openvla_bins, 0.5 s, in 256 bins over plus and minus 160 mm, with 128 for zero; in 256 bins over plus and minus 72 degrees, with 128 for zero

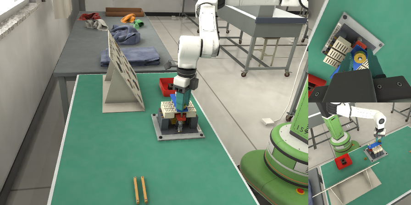R 109 7 1018, -4 87 49, -54 39 -74, 35. Base. Camera 639, 4 -87 -49

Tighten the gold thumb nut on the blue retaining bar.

128 128 128 133 37 77 96 128 128 128
